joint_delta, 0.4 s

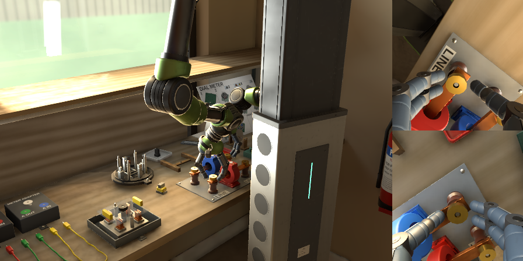R joints -24 -14 89 35 -57 111, 338 -56 73, -1 -7 -100, -20 -98 7, 36, tips 0 -27 145, 12 26 147, -12 27 146. L joints -65 -26 97 -34 -87 -62, 199 96 72, -3 -4 -100, 69 73 -6, 37, tips 0 27 145, 12 -26 146, -12 -28 146. Torso joints 834. Base. Camera -911 766 702, 83 -45 -33, -48 -88 -1

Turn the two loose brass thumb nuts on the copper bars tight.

R514516486531420374499t500501500m500499500 L516518490531434577498t500500500i500501500m500503501 B500500500
